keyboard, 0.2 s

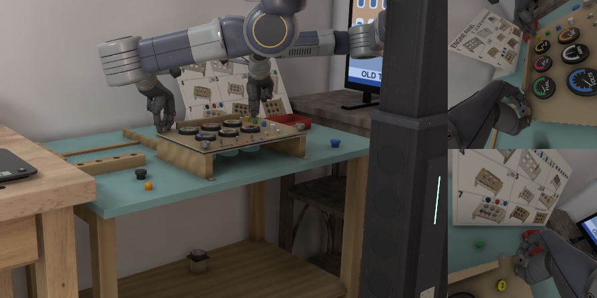R 93 409 1844, -1 100 0, 10 0 99, 17, tips 15 30 124, 24 62 125, 7 63 125, -10 43 56, -22 42 51. L -162 409 1651, -1 100 0, -40 -1 -91, 17, tips 16 -30 124, 24 -62 125, 6 -63 125, -10 -42 56, -22 -42 51. Base. Camera 500, 0 27 96, 100 -1 0

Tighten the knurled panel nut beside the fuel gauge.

R> a1 r1 e21 x16 L> a1 s1 e20 x15
